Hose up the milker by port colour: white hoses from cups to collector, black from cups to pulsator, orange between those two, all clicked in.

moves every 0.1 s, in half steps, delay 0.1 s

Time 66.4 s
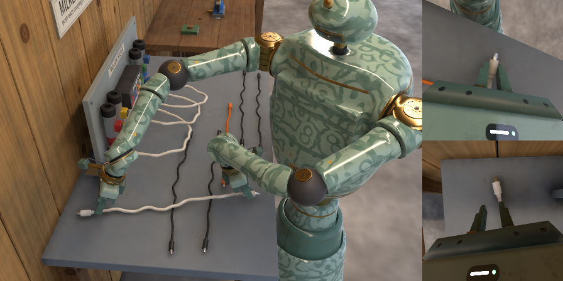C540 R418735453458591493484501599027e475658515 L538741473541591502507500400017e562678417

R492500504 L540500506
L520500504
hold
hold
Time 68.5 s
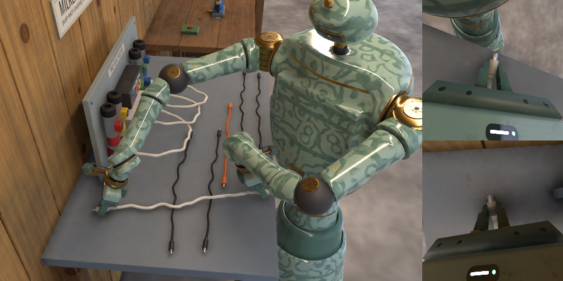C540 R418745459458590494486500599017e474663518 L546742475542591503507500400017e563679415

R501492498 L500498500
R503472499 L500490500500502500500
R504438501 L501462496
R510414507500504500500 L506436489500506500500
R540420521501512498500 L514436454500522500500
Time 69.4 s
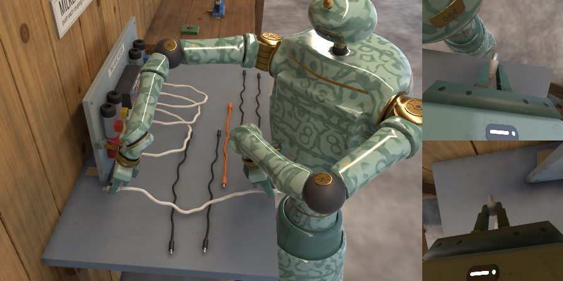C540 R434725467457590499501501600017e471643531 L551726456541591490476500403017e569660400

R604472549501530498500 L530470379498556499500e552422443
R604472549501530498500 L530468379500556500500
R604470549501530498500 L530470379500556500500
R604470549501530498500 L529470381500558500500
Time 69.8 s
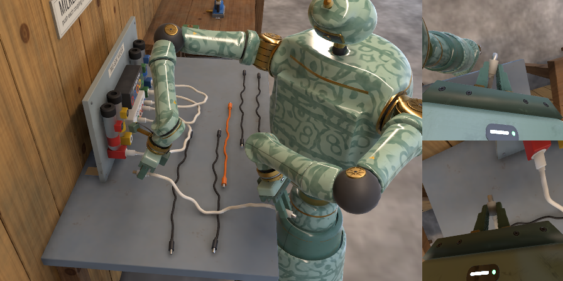C540 R455719477458590509522501598017e471636536 L557720430533591475440500420017e582644388

R604470549501530498500 L527470381500558500500
R601472546501528498500 L526470384500554500500
R594474542501526498500 L525472395498550499500
R571480533501520498500 L519478420498538499500
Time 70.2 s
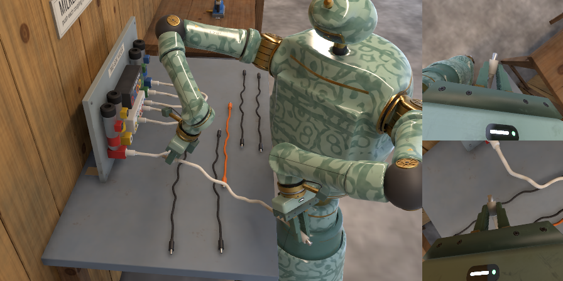C540 R476713487460590517541501591017e472631537 L562714406521591464413500450017e601632380

R545488523501514498500 L512486449500526500500
R522496511 L505494477
R508498502 L500498492500504500500
hold
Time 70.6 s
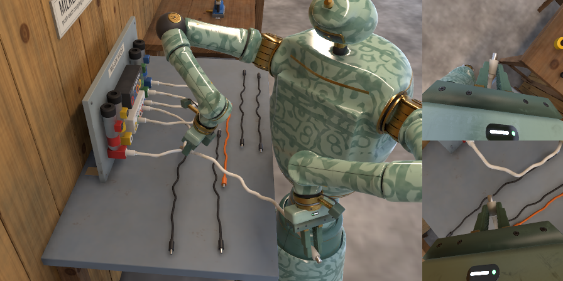C540 R485711491463591520549501587017e473630536 L565711396515591461406500465017e608629379

hold
B500500499
B499498494
B498496484
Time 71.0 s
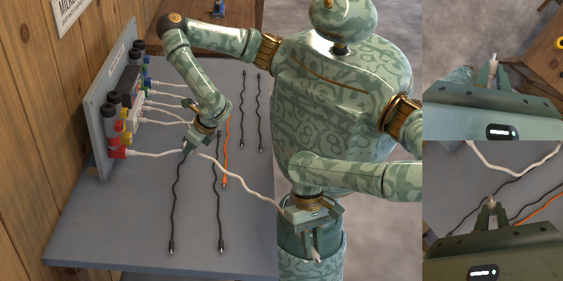C540 R485711491463591520549501587017e473630536 L564711396515591460406500465017e608629379

B497493472
B496490460
B494487450
B493485441
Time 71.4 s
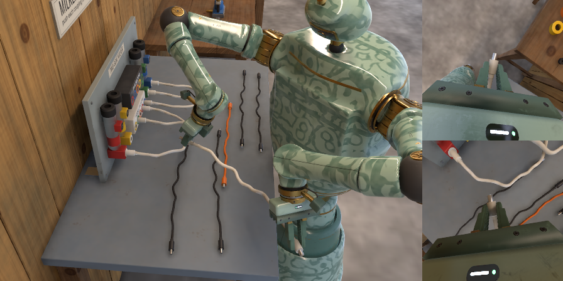C540 R483711505465591524557501582017e474630549 L553711403511591459403500474017e598629381

B492484434
B492483428
B491481423
B491480422
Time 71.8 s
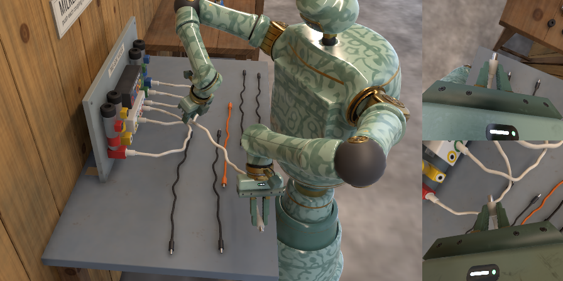C540 R483711540471591531574501567017e486630588 L529711425502591458400500497017e565629395

B490480420
B490481422
B491482426
B492483431
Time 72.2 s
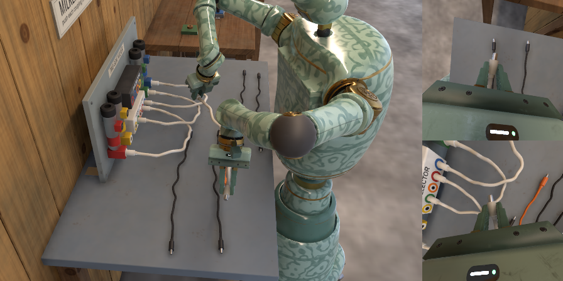C540 R491711571478591536586501551017e501630613 L512711449493591458402500517017e544629410

B493485437
R503498499501502498500 B494487446
R503498499 B495489456
R501498496500500500500 B496491467
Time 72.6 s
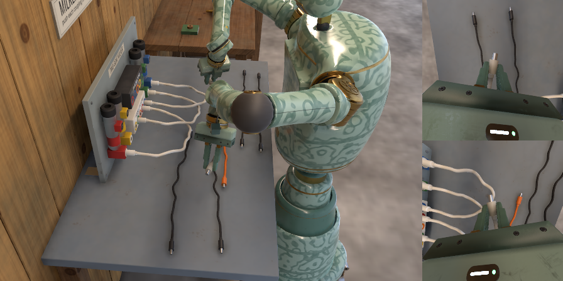C540 R503711598486591540595500532017e525630640 L501711474485590460407500536017e522629432

B498494478
B499497490
L501500498
hold
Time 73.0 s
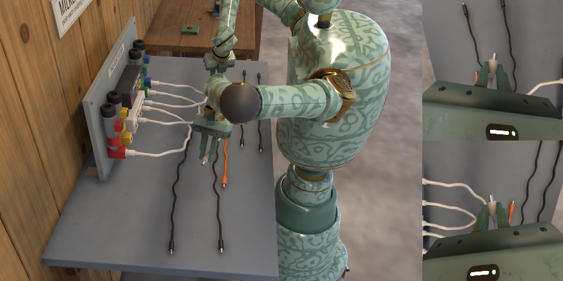C540 R507711603488591540596500529017e530630645 L499711480483591461408500540017e518629437

hold
hold
R485502493500490500500 L490502499500510500500
R466506481500478500500 L474508496500522500500
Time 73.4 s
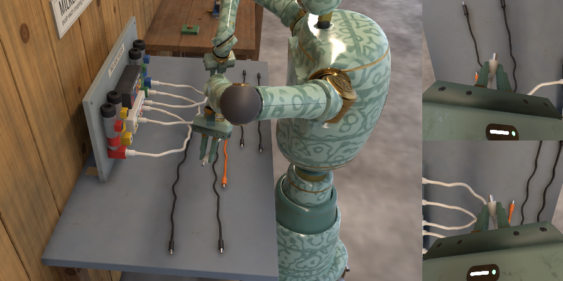C540 R506711603486591540595500532017e529630644 L498711480482591461409500542017e519629437

R442512463500464500500 L456514494502538501500
R424518449500452500500 L444518499502550501500
R413518435497446501500 L437518507500556500500
R413516424497444501500 L434516517500556500500
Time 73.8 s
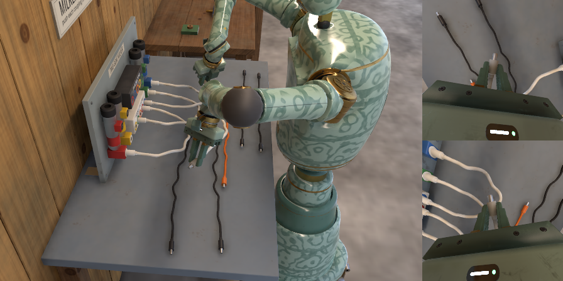C540 R493714595477590536583499556017e525631638 L489715479472591468425500566017e519630435

R413510416497444501500 L435512528502556501500
R414506406499444502500 L435508534502558501500
R417502396499444502500 L434504544502558501500
R422502389497444501500 L433502552502556501500
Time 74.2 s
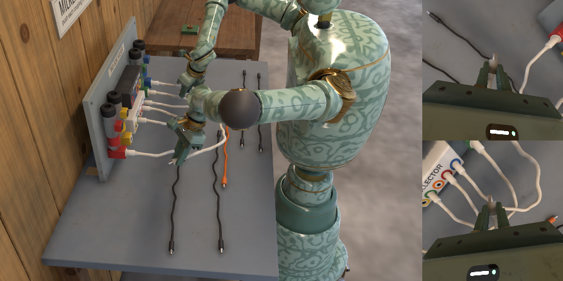C540 R474716576465591524554499584017e517634626 L474717485462591482459501591017e518632436

R425508384497446501500 L435506559502554501500
R431514386497450501500 L439512561502550501500
R439522399497458501500 L445516556502544501500
R447528422497468501500 L452516546502534501500
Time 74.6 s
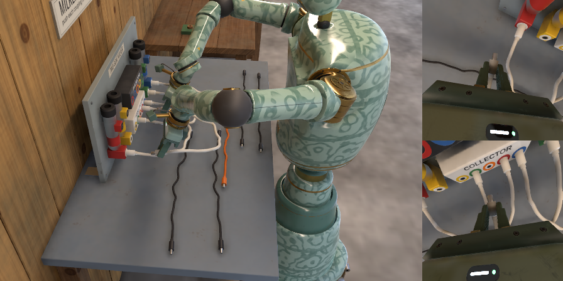C540 R457720551459591507516500599017e511641606 L459720499458591500500500600017e513636443

R459536456499480502500 L461514530502518501500
R470540482 L470512516502506501500
R480532498 L482508505
R487520500 L491504501
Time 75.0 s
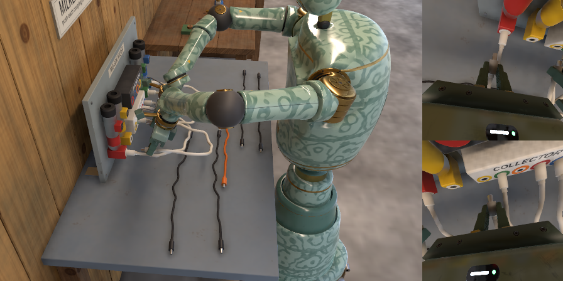C540 R450727545458590503507500600017e510649599 L452723503458591504508500600017e511640447

L497500501500500500500
hold
R502498501
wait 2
R494498498
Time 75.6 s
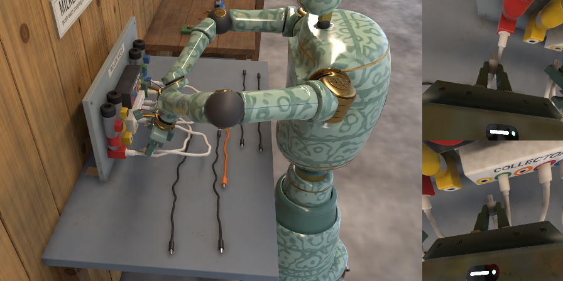C540 R449728545457590503507500600017e510651598 L451723503458591504509500600017e511640447

R488500498 L500498500
R480500496
R474500496
R476498497
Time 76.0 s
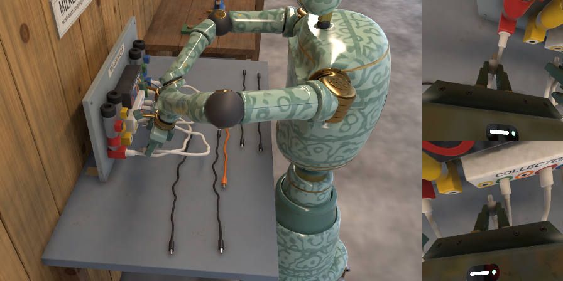C540 R445729544458590503507500600017e510652595 L451723503458591504509500600017e511640447

R482498498
R484498499
R485498502
R489498501
